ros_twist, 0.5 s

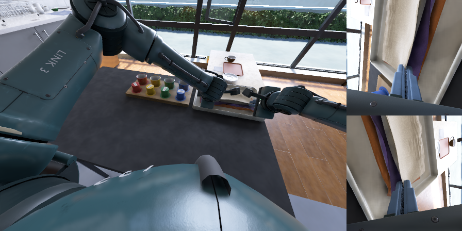R 562 -227 820, 71 1 -70, 70 0 71, 2. L 562 -27 820, 71 -1 -70, -70 1 -71, 2. Base. Head 14 49. Camera 105 19 1177, 64 16 -75, 25 -97 0

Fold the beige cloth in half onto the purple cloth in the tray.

right_twist: {linear: {x: 0.002, y: -0.001, z: 0.003}, angular: {x: -0.02, y: 0.00, z: 0.00}}
right_gripper: {position: 0.022}
left_twist: {linear: {x: 0.002, y: 0.001, z: 0.002}, angular: {x: 0.00, y: -0.01, z: 0.00}}
left_gripper: {position: 0.022}
cmd_vel: {linear: {x: 0.000, y: 0.000}, angular: {z: 0.000}}
head: {pan: 0.00, tilt: 0.00}
